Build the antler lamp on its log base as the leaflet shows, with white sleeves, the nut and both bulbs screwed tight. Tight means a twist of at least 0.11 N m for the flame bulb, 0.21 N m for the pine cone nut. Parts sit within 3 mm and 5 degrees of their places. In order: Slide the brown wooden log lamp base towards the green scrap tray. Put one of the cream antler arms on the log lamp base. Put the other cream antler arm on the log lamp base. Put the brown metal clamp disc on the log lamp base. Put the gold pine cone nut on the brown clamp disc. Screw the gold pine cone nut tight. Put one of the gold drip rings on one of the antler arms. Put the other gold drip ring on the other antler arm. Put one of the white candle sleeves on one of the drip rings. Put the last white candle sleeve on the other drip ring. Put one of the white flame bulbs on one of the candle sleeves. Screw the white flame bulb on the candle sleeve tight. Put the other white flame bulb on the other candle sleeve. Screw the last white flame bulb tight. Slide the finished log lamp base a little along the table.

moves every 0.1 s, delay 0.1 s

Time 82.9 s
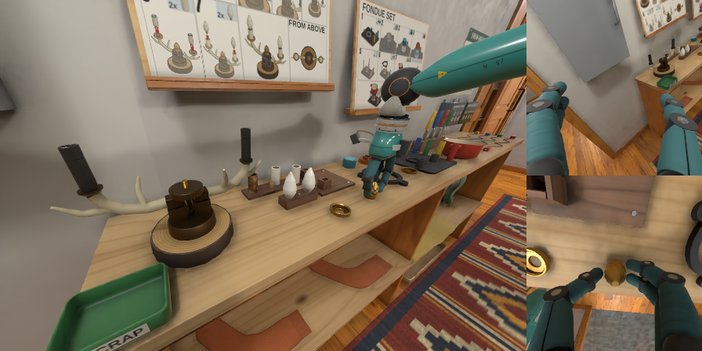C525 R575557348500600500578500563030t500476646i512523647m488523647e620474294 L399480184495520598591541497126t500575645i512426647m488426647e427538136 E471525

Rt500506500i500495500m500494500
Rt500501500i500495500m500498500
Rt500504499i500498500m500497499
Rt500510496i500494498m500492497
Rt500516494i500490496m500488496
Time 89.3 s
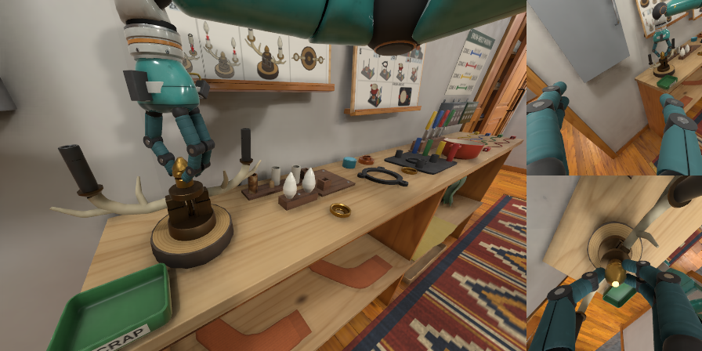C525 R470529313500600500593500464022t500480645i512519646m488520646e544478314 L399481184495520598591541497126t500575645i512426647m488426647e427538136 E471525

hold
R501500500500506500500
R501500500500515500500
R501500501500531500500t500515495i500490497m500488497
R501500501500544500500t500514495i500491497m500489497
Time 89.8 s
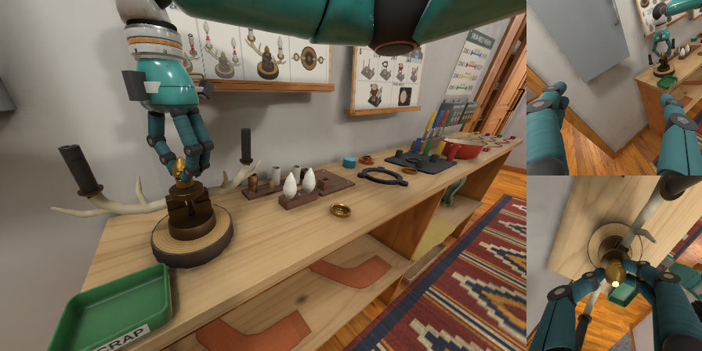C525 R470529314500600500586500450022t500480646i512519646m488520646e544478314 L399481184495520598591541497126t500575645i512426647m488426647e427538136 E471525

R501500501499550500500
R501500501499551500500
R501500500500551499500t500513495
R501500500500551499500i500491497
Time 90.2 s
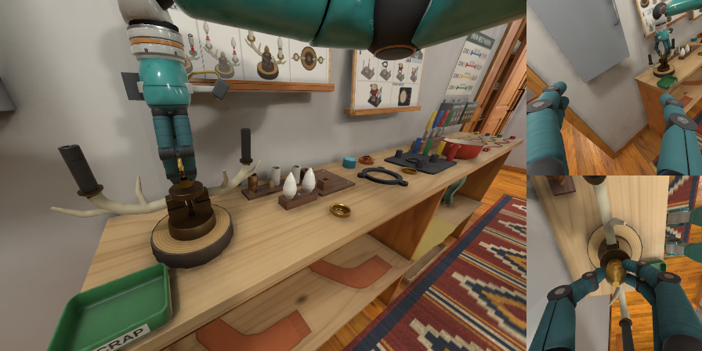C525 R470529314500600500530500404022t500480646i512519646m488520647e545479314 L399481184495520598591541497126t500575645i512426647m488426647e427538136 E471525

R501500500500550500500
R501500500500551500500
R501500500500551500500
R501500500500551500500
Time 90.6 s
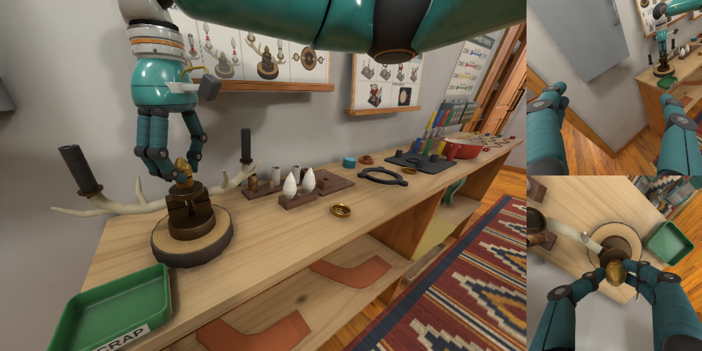C525 R470529314500600500448500415022t500480645i512519646m488520647e545480314 L399481184495520598591541497126t500575645i512426647m488426647e427538136 E471525

R500500500500551499500
R500501501500548499500
R500500501500530500500
hold
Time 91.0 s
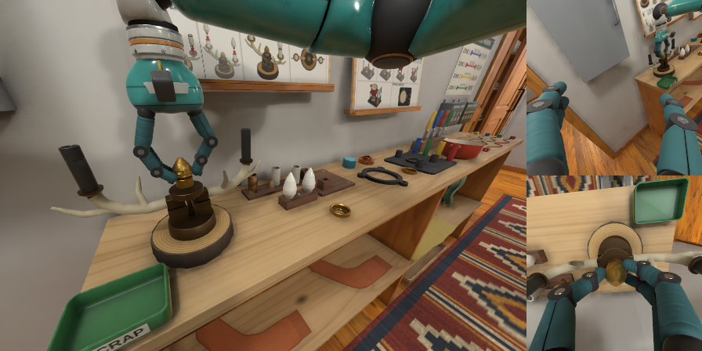C525 R471529313500600500408500460022t500480645i512519646m488520647e544481314 L399481184495520598591541497126t500575645i512426647m488426647e427538136 E471525

R500500501500502500500
hold
hold
R500501501500499500500t500509497i500494498m500492497
R500501501500498500500t500503499i500498499m500497499
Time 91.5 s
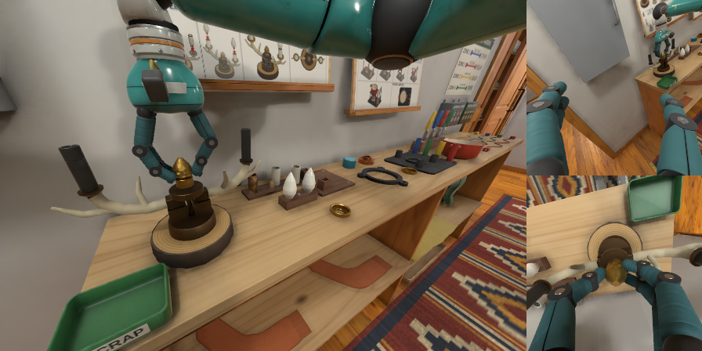C525 R471529313500600500407500464022t500480645i512519646m488520647e544482314 L399481184495520598591541497126t500575645i512426647m488426647e427538136 E471525

R500501501500495500500t500499500i500501500m500501500
R500501501500491500500t500498500i500502500m500502500
R500501502500486500500t500497500i500503500m500503500
R501501502501484501500t500496500i500504500m500504500
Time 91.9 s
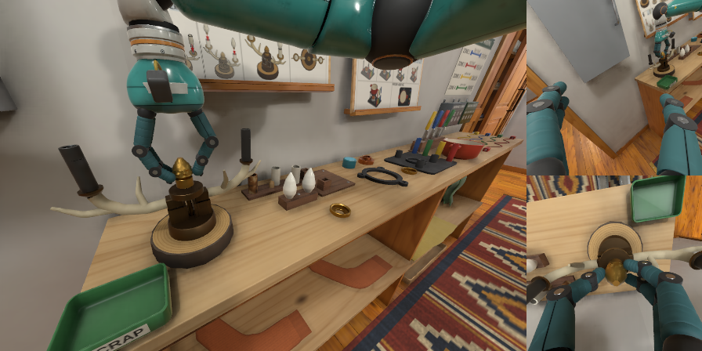C525 R471529313500600500409500458026t500479646i512521646m488522647e544482314 L399481184495520598591541497126t500575645i512426647m488426647e427538136 E471525

R501501500505489503500t500496500i500504500e506503501
R501500499509492505500t500497500i500503500
R501500499508477502500i500501500
R500500500505458498500i500499500
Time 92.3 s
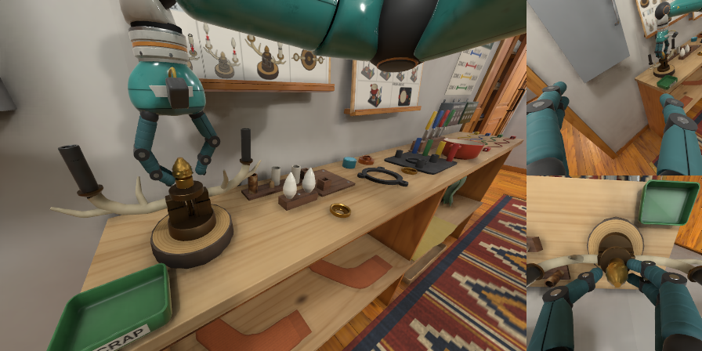C525 R471529314496600507418501442034t500474646i512526646m488525647e547482314 L399481184495520598591541497126t500575645i512426647m488426647e427538136 E471525

R499500500503449496500i500499500
R499500500502447495500
R499500500502447495500
R499499501503447495500
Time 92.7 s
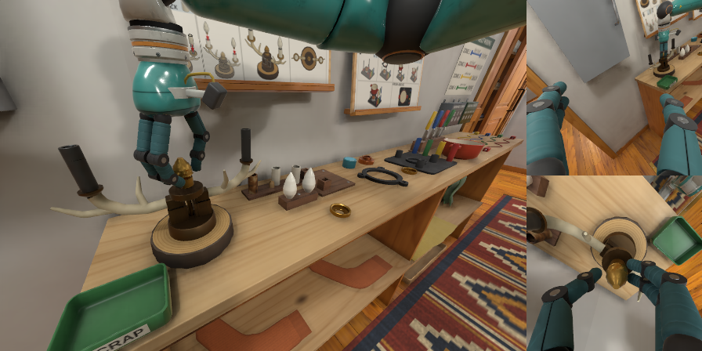C525 R471530314495599509475507404035t500474646i512526646m488526647e548480315 L399481184495520598591541497126t500575645i512426647m488426647e427538136 E471525

R500499500503447496500
R500500499503446496500
R499501499503446495500
R499500500503446495500
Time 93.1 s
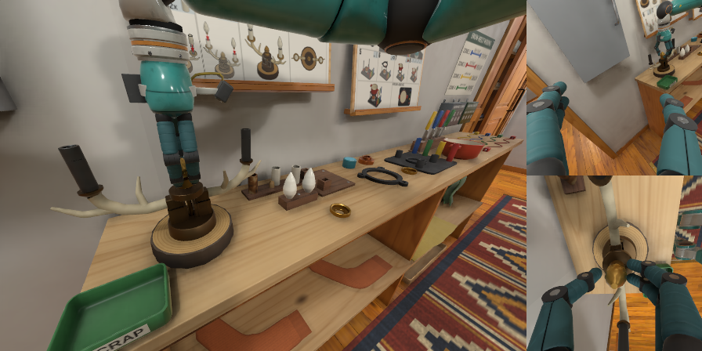C525 R470530314495599509560510420035t500474646i512526646m488526647e548476315 L399481184495520598591541497126t500575645i512426647m488426647e427538136 E471525

R499500500503446495500
R500500499503447496500
R500500499503447496500
R500500500503446495500
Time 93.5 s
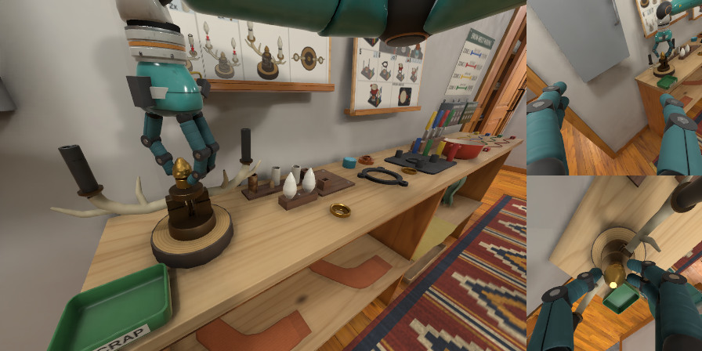C525 R470530314495599509597507478035t500474646i512526646m488526647e548475315 L399481184495520598591541497126t500575645i512426647m488426647e427538136 E471525

R500500500503447495500
R500500499503447495500
R501500499503446495500
R501500500502447495500
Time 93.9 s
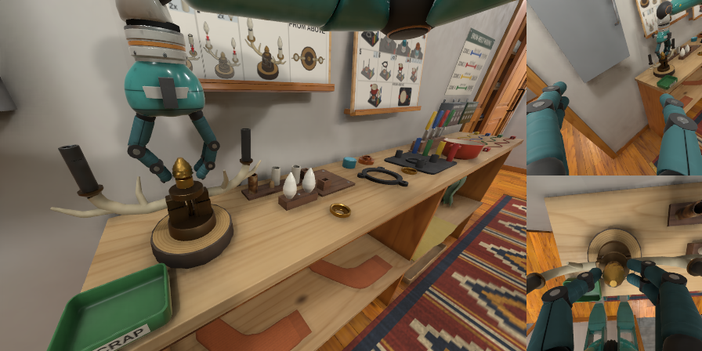C525 R470530313495599509584499555035t500474646i512526646m488526647e548473315 L399481184495520598591541497126t500575645i512426647m488426647e427538136 E471525

R501500500502447495500
R500500500503446496500
R500500500503446496500
R500500500503447495500
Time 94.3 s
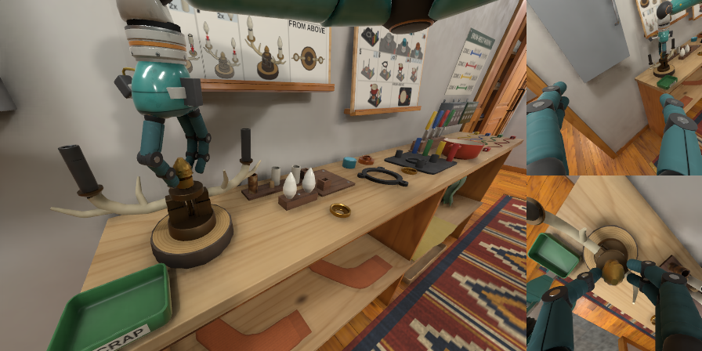C525 R471530313495599509519492598035t500474646i512526646m488526647e548471315 L399481184495520598591541497126t500575645i512426647m488426647e427538136 E471525

R501500500503447495500
R501500500503446495500
R501500500503446495500
R500500500502446495500
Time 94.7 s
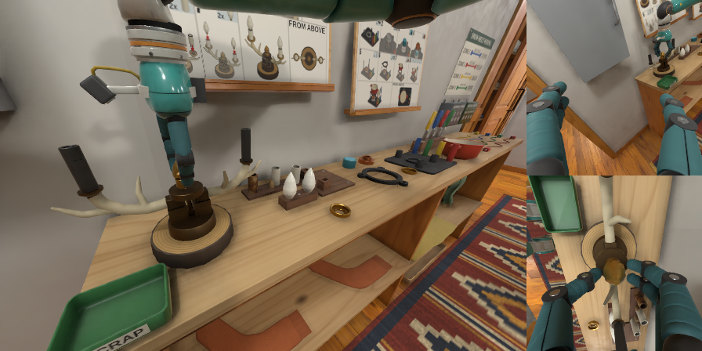C525 R471530313495599509443490581035t500474646i512526646m488526647e548470315 L399481184495520598591541497126t500575645i512426647m488426647e427538136 E471525

R500500501502447495500
R500500501503450496500
R500499501502469498500
R500499500
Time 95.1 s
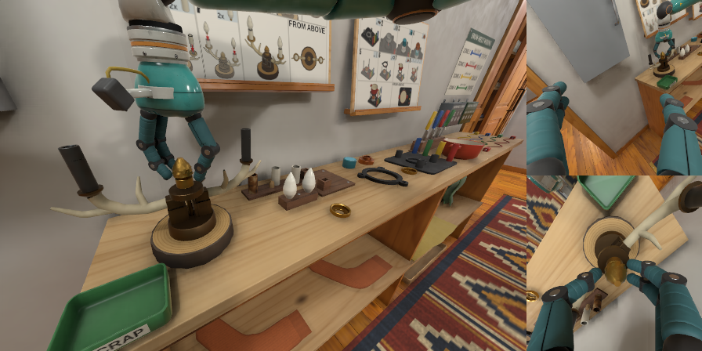C525 R471530314495599509402494517035t500474646i512526646m488526647e548469315 L399481184495520598591541497126t500575645i512426647m488426647e427538136 E471525

R500500500500498500500
hold
hold
R500500499500502500500t500505500i500496500m500495500
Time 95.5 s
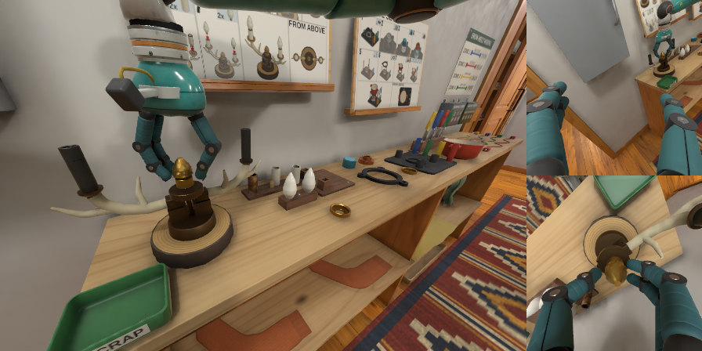C525 R471529314495599509400494506035t500474646i512526646m488526647e548469315 L399481184495520598591541497126t500575645i512426647m488426647e427538136 E471525

R500500498500503500500i500495500m500494500
R500500498500507500500t500505500m500494500
R500500499499514501500t500505500i500495500m500494500
R500500499498530503500t500505500i500501500m500499499
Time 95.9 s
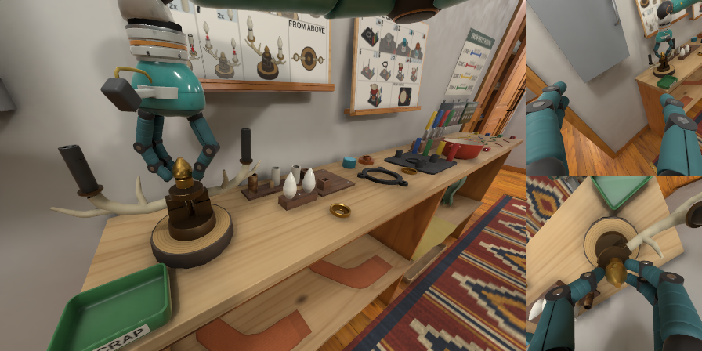C525 R471529313495599509401494515026t500479646i512522647m488521647e548469315 L399481184495520598591541497126t500575645i512426647m488426647e427538136 E471525

R500500500497545504500t500503499i500499500m500496499
R500500500497552504500t500506498i500496499m500494498
R499500500497553505500t500508496i500492497m500491497
R499500500498554505500
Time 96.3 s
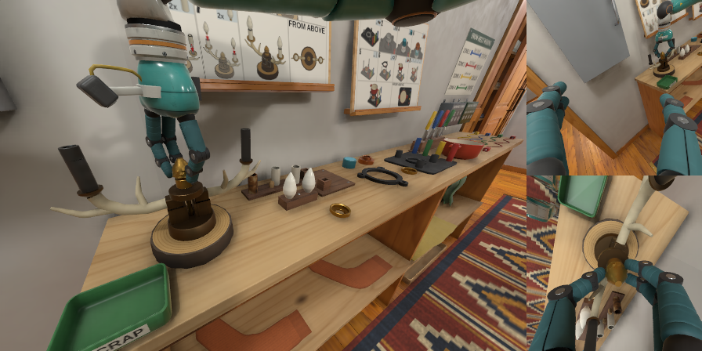C525 R471529313495600509424491565025t500480646i512522647m488521647e548470315 L399481184495520598591541497126t500575645i512426647m488426647e427538136 E471525

R500500500497554505500t500510497i500493498m500491498
R500500500497554505500t500510497m500492498
R500500500497554505500
R500500500497554504500
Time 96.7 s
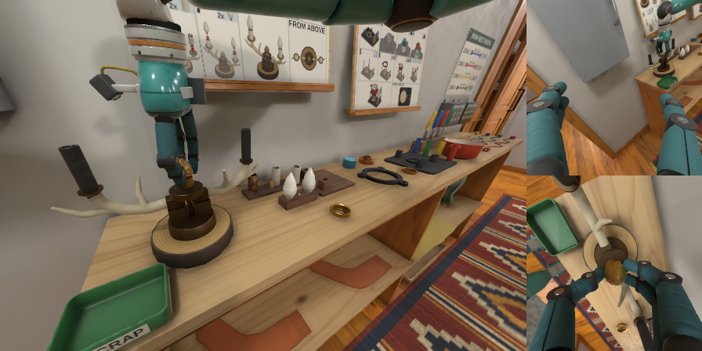C525 R470530313495599509505491599023t500479646i512520646m488519647e548472315 L399481184495520598591541497126t500575645i512426647m488426647e427538136 E471525

R500500500497554504500
R500500501497554505500
R500500501497554505500
R500500501497554505500
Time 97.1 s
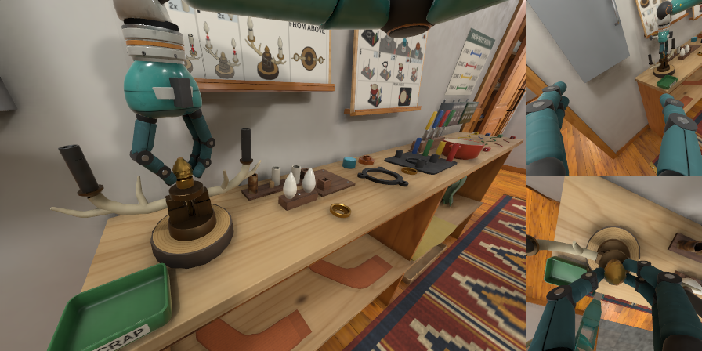C525 R470530313495599509569497573023t500479646i512520646m488519647e548473315 L399481184495520598591541497126t500575645i512426647m488426647e427538136 E471525

R500500501497554505500
R501500501497554505500
R501500501497553505500
R501500501498554505500i500495499m500495499
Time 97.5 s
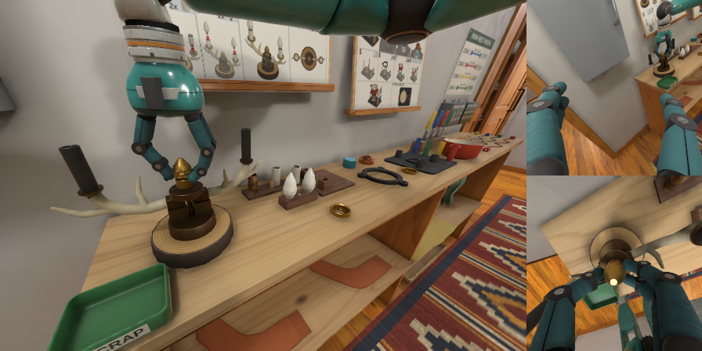C525 R470530313495600509600505502023t500479646i512519646m488518646e548475315 L399481184495520598591541497126t500575645i512426647m488426647e427538136 E471525

R501499501497554504500
R501499501497554504500
R502499501497554505500
R502499501497554505500
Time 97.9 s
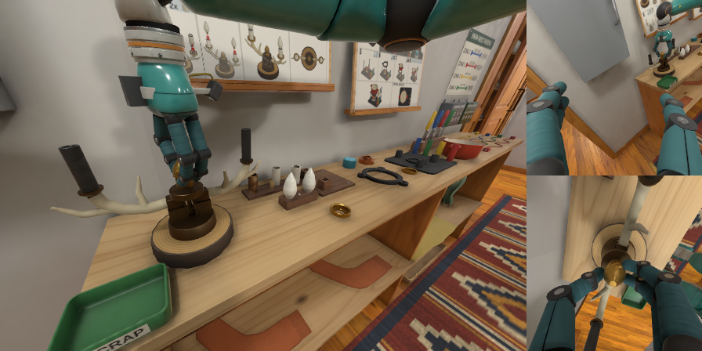C525 R470530313495600509570510429023t500479646i512519646m488518647e547477315 L399481184495520598591541497126t500575645i512426647m488426647e427538136 E471525

R502499501497554505500
R502499500497554504500
R502499500497554504500t500510496m500493497
R502499499497554504500
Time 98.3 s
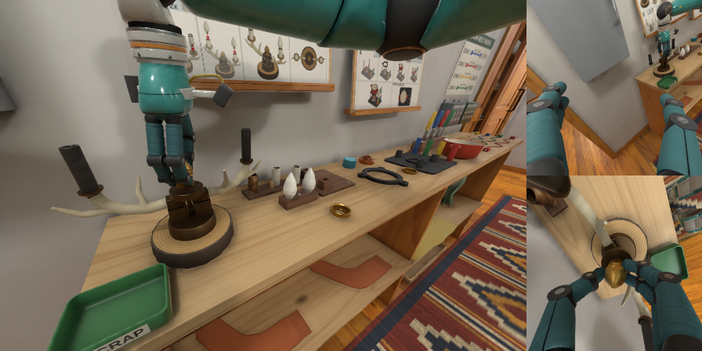C525 R470530313495599509487508401022t500480646i512519646m488520647e548480315 L399481184495520598591541497126t500575645i512426647m488426647e427538136 E471525

R502499499497554505500
R502499499497553505500
R501499499497550504500
R500499499498532503500m500490497
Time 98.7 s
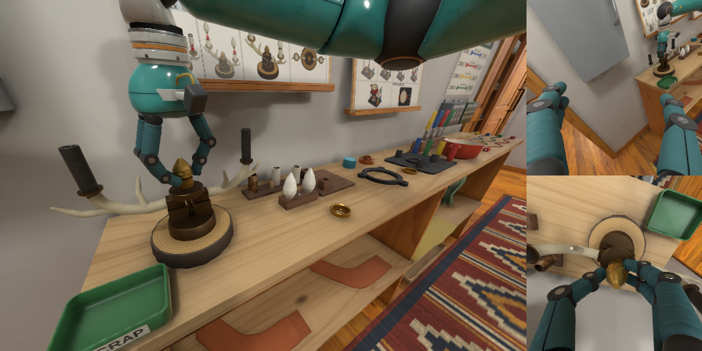C525 R471530313495599509426502433022t500481645i512520647m488521647e548482314 L399481184495520598591541497126t500575645i512426647m488426647e427538136 E471525

hold
hold
hold
R500498499500500500500
Rt500506498i500495498m500492497
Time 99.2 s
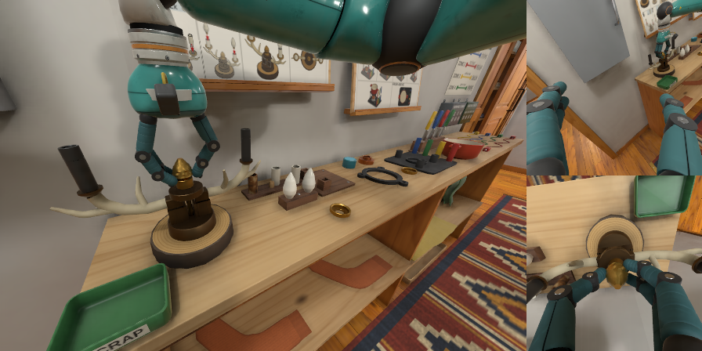C525 R471530313495600509410499456022t500481645i512521647m488521647e547483314 L399481184495520598591541497126t500575645i512426647m488426647e427538136 E471525

Rt500502499i500498499m500497499
R500499499500498500500t500499500i500501500m500501500
R500499499501495500500t500498500i500502500m500502500
R500499499501492500500t500497500i500503500m500503500
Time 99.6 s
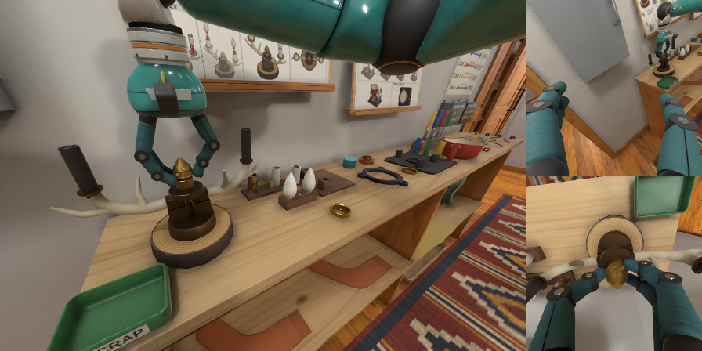C525 R471530313495600509411500455024t500480645i512521647m488522648e547483314 L399481184495520598591541497126t500575645i512426647m488426647e427538136 E471525

R500499500500487499500t500496500i500504500m500504500
R500498500500481498500i500503500
R500498500502468497500m500502499
R500499500503455496500t500498500
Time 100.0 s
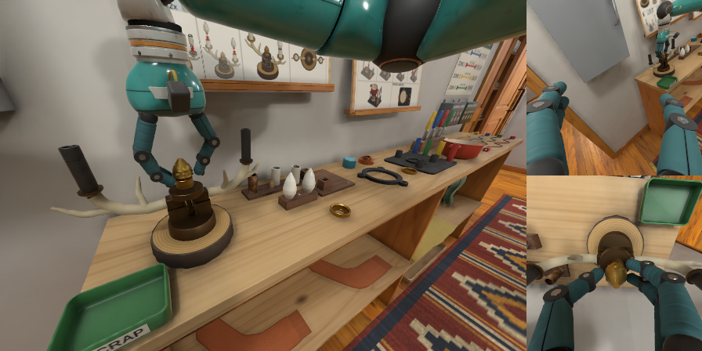C525 R471529313495600509421501439032t500476645i512525647m488526648e547482314 L399481184495520598591541497126t500575645i512426647m488426647e427538136 E471525

R500500500503448496500m500500499
R500500500503447496500
R499500500503448495500
R499500500503447495500
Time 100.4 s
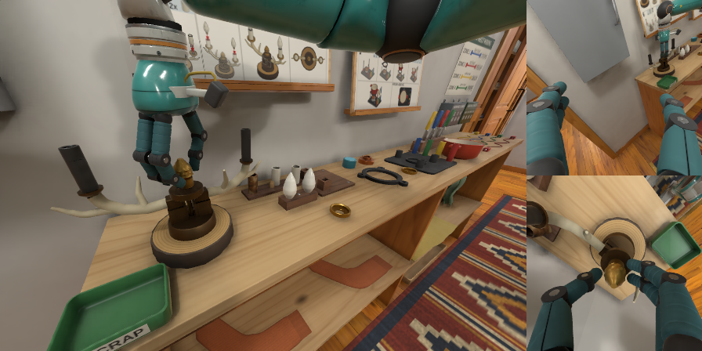C525 R471529313495599509491509401034t500474645i512526647m488526647e548479315 L399481184495520598591541497126t500575645i512426647m488426647e427538136 E471525

R499500500502447495500
R500500500503447495500
R499499500503447496500
R499499499503447496500m500499500
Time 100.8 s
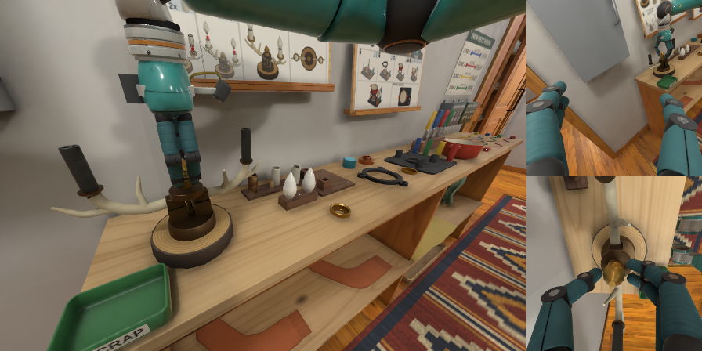C525 R470529313495599509565510424035t500474645i512526647m488526646e547476315 L399481184495520598591541497126t500575645i512426647m488426647e427538136 E471525

R500500499503448495500
R500500499503447495500
R500500500503447495500
R500500500503447495500
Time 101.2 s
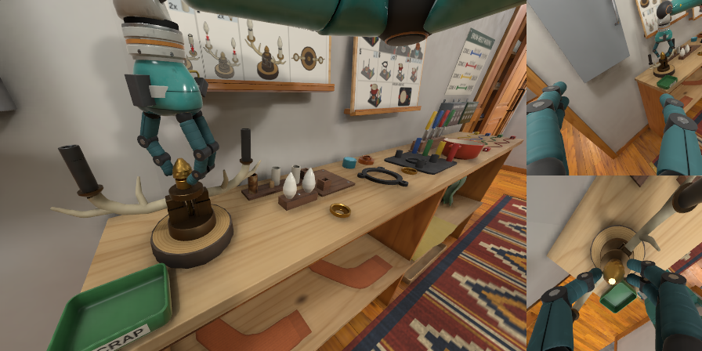C525 R470529313495599509598506483034t500474645i512526647m488525646e547475315 L399481184495520598591541497126t500575645i512426647m488426647e427538136 E471525

R500500500502448496500
R500500500502448496500
R501500499503447495500
R501500499503447495500
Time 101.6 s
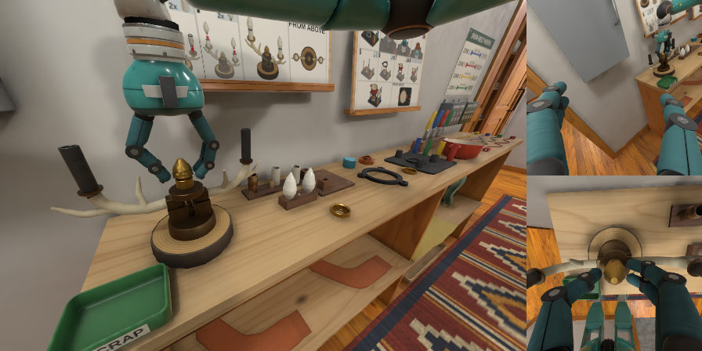C525 R470529313495599509582499557034t500474645i512526647m488525646e548473315 L399481184495520598591541497126t500575645i512426647m488426647e427538136 E471525

R501500500503447496500
R500499500503447496500
R500499500503447495500
R500500500503447495500
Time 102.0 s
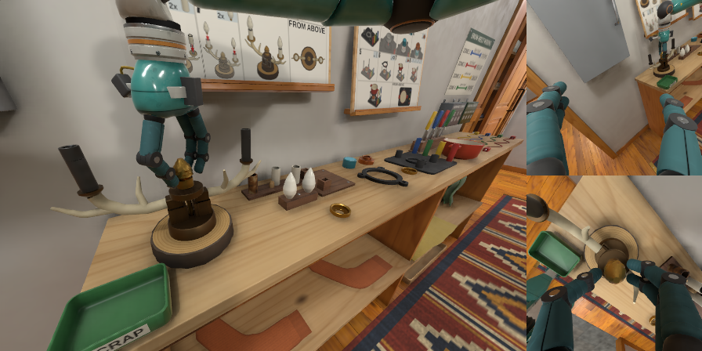C525 R471529313495599509517492598034t500474645i512526647m488525646e548471315 L399481184495520598591541497126t500575645i512426647m488426647e427538136 E471525

R500501500502448495500
R501500500503447495500
R501500500503447496500
R501500500503447496500
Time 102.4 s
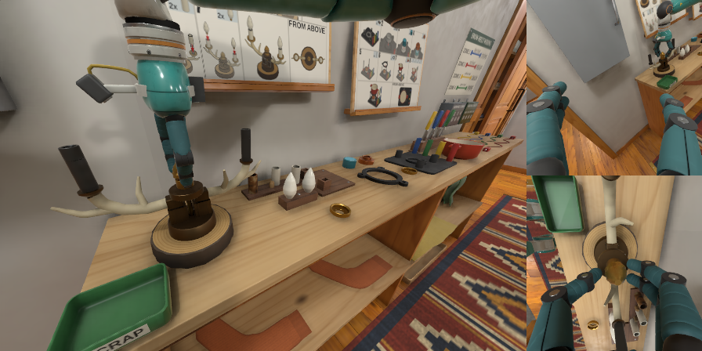C525 R471529313495599509434490574034t500474645i512526647m488525646e548470315 L399481184495520598591541497126t500575645i512426647m488426647e427538136 E471525

R500500501503447495500
R500499501503451495500
R500500500501469497500
R500500500
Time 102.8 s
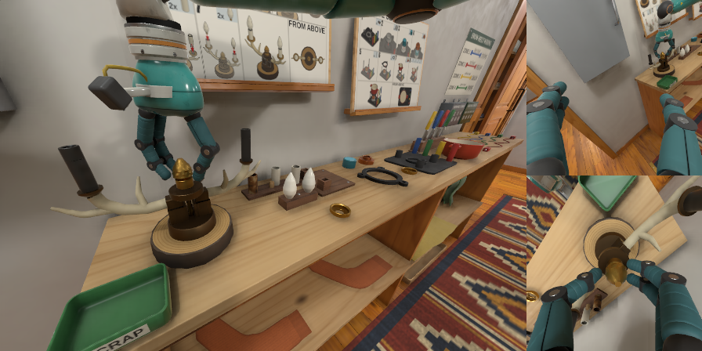C525 R471529313495599509402493517034t500474645i512526647m488525646e548469315 L399481184495520598591541497126t500575645i512426647m488426647e427538136 E471525

hold
hold
R500500500500501500500t500503500i500495500m500496500
R499500501500503500500t500504500m500495500
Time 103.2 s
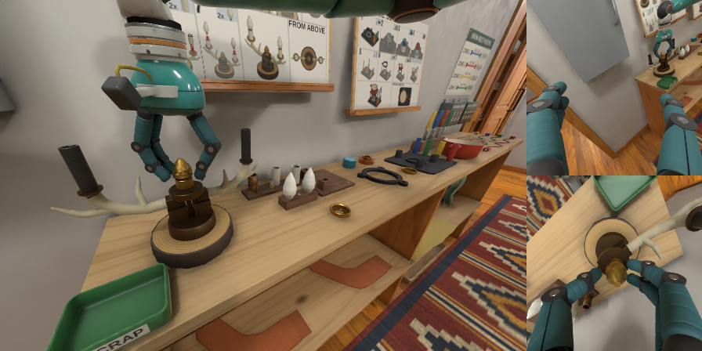C525 R471529313495600509400494507034t500474645i512526647m488525646e548469315 L399481184495520598591541497126t500575645i512426647m488426647e427538136 E471525

R499500501500507501500t500504500i500494500
R500500500500514501500t500504500i500494500m500495500
R501500500499530502500t500499500i500498500m500495500
R500500500497545504500t500501500i500498499m500499500
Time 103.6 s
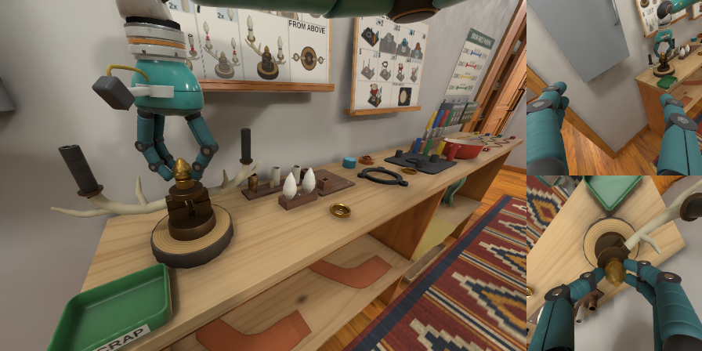C525 R471529313495599509403493524026t500478645i512520647m488521647e548469315 L399481184495520598591541497126t500575645i512426647m488426647e427538136 E471525

R500501500497552505500t500504499i500495498m500497499
R500501499497553505500t500509498i500493498m500495498
R500500499497554505500t500509497m500494498
R500500500497554505500t500509497i500493498m500494498
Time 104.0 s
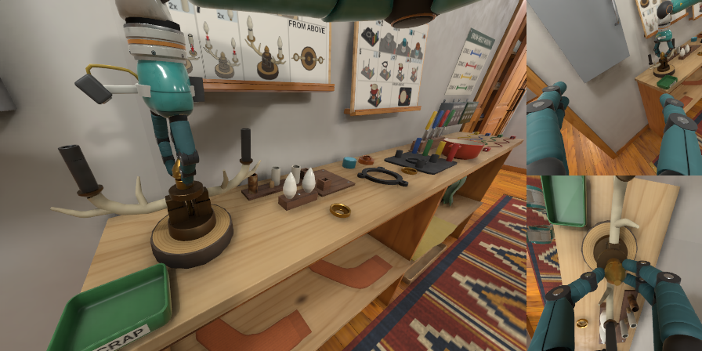C525 R470529313495599509447490584023t500479645i512519647m488519647e548470315 L399481184495520598591541497126t500575645i512426647m488426647e427538136 E471525

R500500500497554504500t500507498
R500500500497554504500t500506498i500494498m500495498
R500500500497554505500m500496499
R500500500497553505500
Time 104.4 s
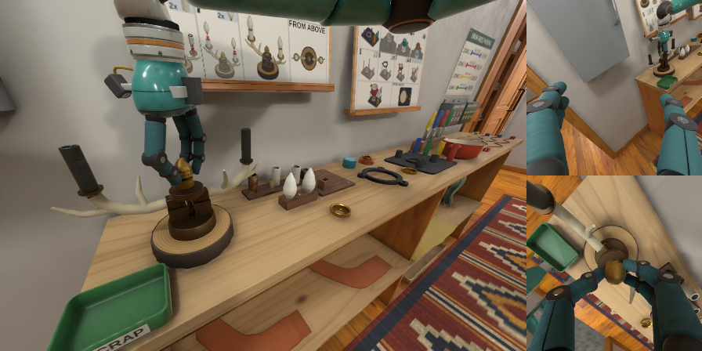C525 R470529313495600509525493597023t500479645i512519647m488519646e548472315 L399481184495520598591541497126t500575645i512426647m488426647e427538136 E471525

R500500500497554505500
R500500500497554505500
R500500501497554505500
R500500501497554504500
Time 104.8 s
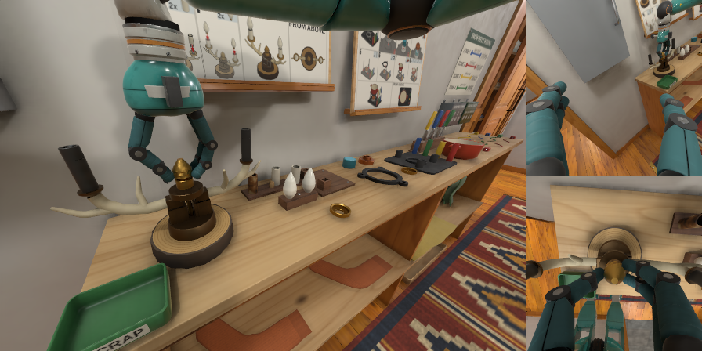C525 R470529313495599509587500549023t500478645i512519646m488519646e548473315 L399481184495520598591541497126t500575645i512426647m488426647e427538136 E471525

R500500501497554504500
R500500501497554505500i500496499
R500500501498554505500
R500500501498554505500
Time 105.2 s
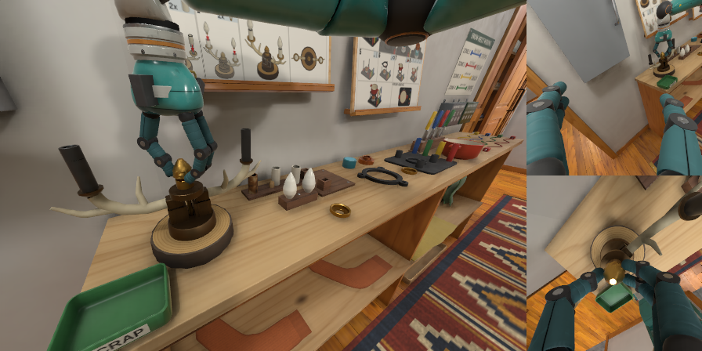C525 R470529313495599509592508462023t500478645i512518646m488519646e547475315 L399481184495520598591541497126t500575645i512426647m488426647e427538136 E471525

R500501501497554505500
R500501501497554505500t500508498i500495499m500495499
R501501501497554505500t500509497
R501501501497554505500m500494498
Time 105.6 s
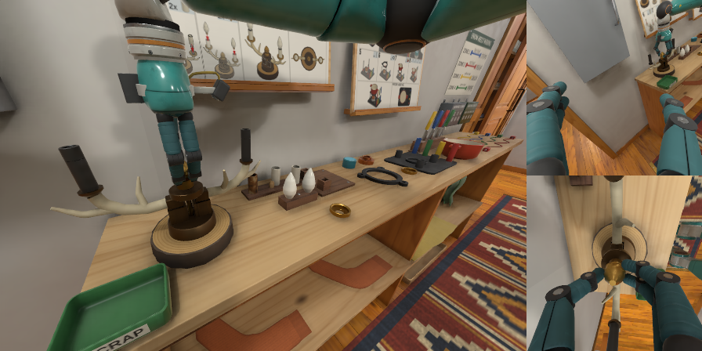C525 R470529313495599509545510411023t500479645i512518646m488519646e547477315 L399481184495520598591541497126t500575645i512426647m488426647e427538136 E471525

R501501501497554504500i500494499
R501501501497554504500
R501501501498554505500
R501501500498554505500
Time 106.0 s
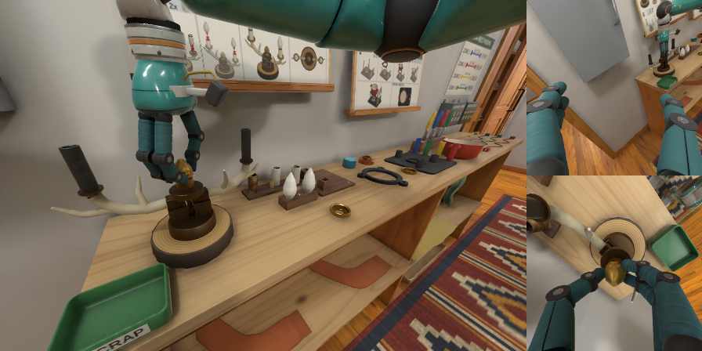C525 R470529313495599509458506410022t500479645i512519646m488519646e547480315 L399481184495520598591541497126t500575645i512426647m488426647e427538136 E471525

R501501500497553505500
R501502500497549504500
R501501500499532502500
R501501500500512501500
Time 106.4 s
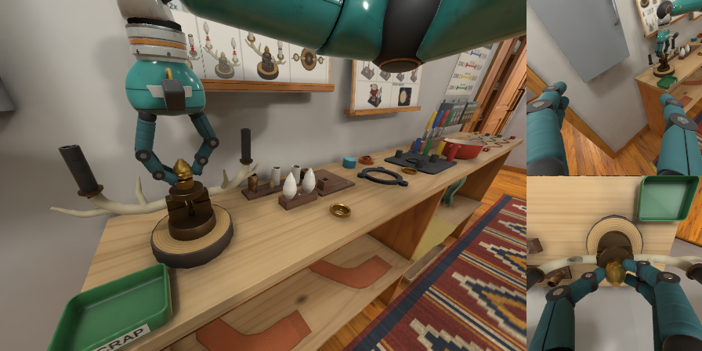C525 R471529313495600509412500452022t500480645i512519647m488520647e547482314 L399481184495520598591541497126t500575645i512426647m488426647e427538136 E471525

hold
hold
Rt500504499i500496499m500496499
R500501501500498500500t500499500i500499500m500499500
R500501501500495499500t500498500i500501500m500501500
